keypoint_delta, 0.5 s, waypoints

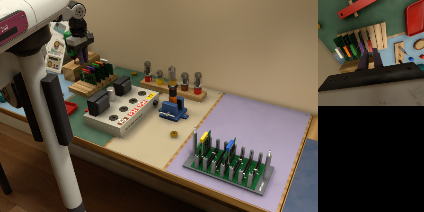R -351 617 1306, -1 100 1, -56 0 -83, 15. Base. Camera 751, -2 55 83, 100 4 0

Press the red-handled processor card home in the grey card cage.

R501542502501499499502500499 B500500500
